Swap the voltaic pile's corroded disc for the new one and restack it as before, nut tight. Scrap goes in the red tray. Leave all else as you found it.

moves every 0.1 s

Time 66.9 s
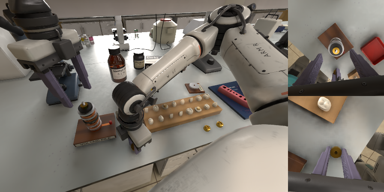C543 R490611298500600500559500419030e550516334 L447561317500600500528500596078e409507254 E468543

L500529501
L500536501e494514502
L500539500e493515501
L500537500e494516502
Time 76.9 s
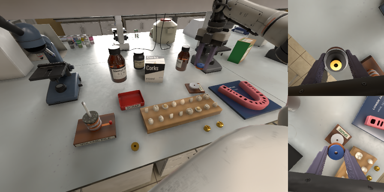C543 R577576391500600499559499419046e598522320 L387564291500600500528500596056e379515218 E468543

R507528504
R502519502
R499509501
hold
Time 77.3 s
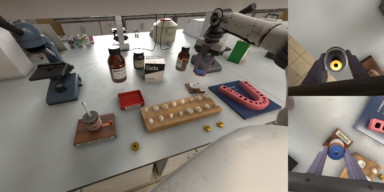C543 R579585392500600500559499419046e599526320 L387564291500600500528500596056e379515218 E468543

R500499499
hold
R500500499
R498507497
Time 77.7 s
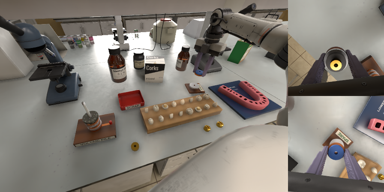C543 R579585392500600500559500419046e599526320 L387564291500600500528500596056e379515218 E468543

R497516493
R498526493
R498533496
R499530498
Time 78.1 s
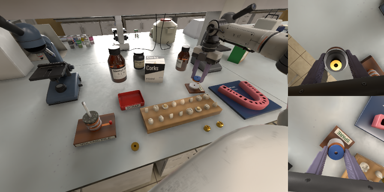C543 R577596389500600500559499419046e601529318 L387564291500600500528500596056e379515218 E468543

R500522499
R500514500
R500509500
R500504500
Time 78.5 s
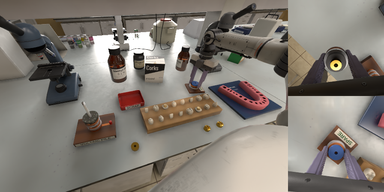C543 R577604389500600500559500419046e602531319 L387564291500600500528500596056e379515218 E468543

hold
hold
R501500500500500500532
hold
hold
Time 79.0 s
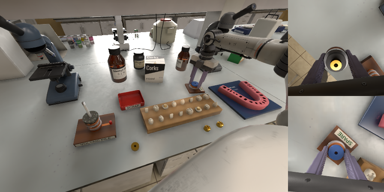C543 R577604389500600500559500419051e602531319 L387564291500600500528500596056e379515218 E468543

hold
hold
hold
R500495500
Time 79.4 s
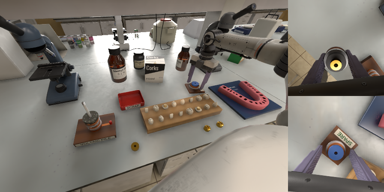C543 R577604389500600500559500419078e602531319 L387564291500600500528500596056e379515218 E468543

R500487500
R500478499
R500469499
R496461497e499488499
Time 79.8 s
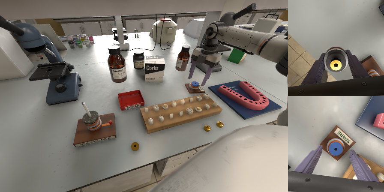C543 R577595389500600500559500419078e602529318 L387564291500600500528500596056e379515218 E468543

R488456494e497485500
R479459489500500500500
R469467483
R462477478
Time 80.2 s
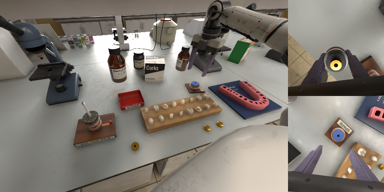C543 R568577384500600500559500419078e601524318 L387564291500600500528500596056e379515218 E468543

R457486476
R456491475
R456493475
R456493475e489490506
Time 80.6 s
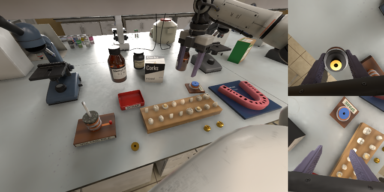C543 R549572374501600501559500419078e599522319 L387564291500600500528500596056e379515218 E468543

R455493475e486488507
R455492475e483487508
R456492475
R456492475
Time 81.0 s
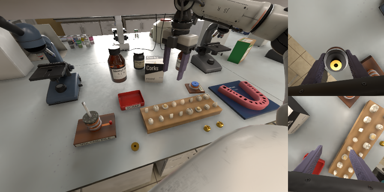C543 R529569363501600500559500419078e591516323 L387564291500600500528500596056e379515218 E468543

R456493475
R455492475
R455492475
R456493475e469485506
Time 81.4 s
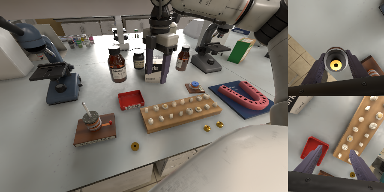C543 R509566352501600500559500419078e579511327 L387564291500600500528500596056e379515218 E468543

R456493476e467484504
R456492476
R456492475
R456492475
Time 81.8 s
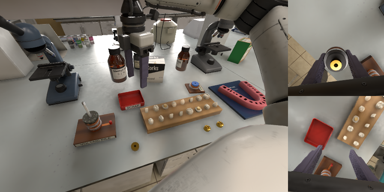C543 R490562341501600500559500419078e563505329 L387564291500600500528500596056e379515218 E468543

R455492475
R455492475e459488495
R456492475e459488492
R456492476e458491489
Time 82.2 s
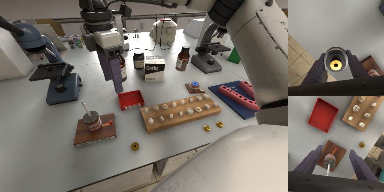C543 R470559330501600500559500419078e544500327 L388564291500600500528500596056e379515218 E468543

R456493475
R458495476
R461500478
R471507484
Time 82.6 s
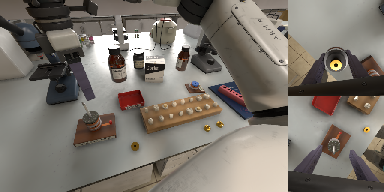C543 R451557319501600500559499419078e525499321 L387564291500600500528500596056e379515219 E468543

R486513492
R496512498
hold
hold
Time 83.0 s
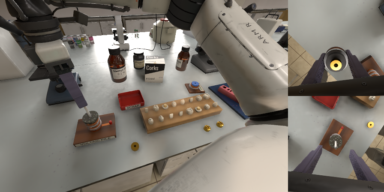C543 R447561317500600500559500419078e521500320 L387564291500600500528500596056e379515218 E468543

hold
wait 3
R501499500
hold
R501500500
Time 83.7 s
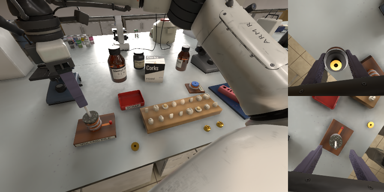C543 R447561317500600500559500419078e522500320 L387564291500600500528500596056e379515218 E468543

hold
R500501500
R500506500
R500513500
R501522501
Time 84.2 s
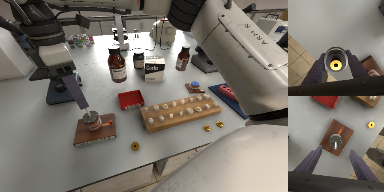C543 R447564317500600500559500419078e522502321 L387564291500600500528500596056e379515218 E468543

R500529500
R500533500
R500534500e500511505
R501533500
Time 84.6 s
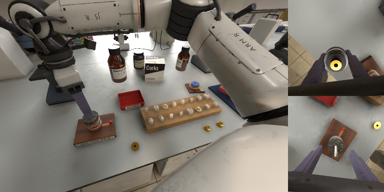C543 R447578317500600500559500419078e522507324 L387564291500600500528500596056e379515218 E468543

R501530500
R500522500
R500515500
R500507499
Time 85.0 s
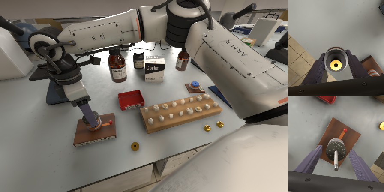C543 R447588318500600500559500419078e521511325 L387564291500600500528500596056e379515218 E468543

hold
hold
R500499500500500500460
R500499500500500500460
R500500500500500500460
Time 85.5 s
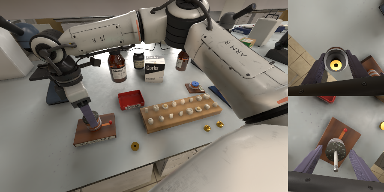C543 R447589317500600500559500419074e521512325 L387564291500600500528500596056e379515218 E468543

R501500500
R501500500500500500460
R501500500500500500490
R500498500500500500490
R500492500500500500490
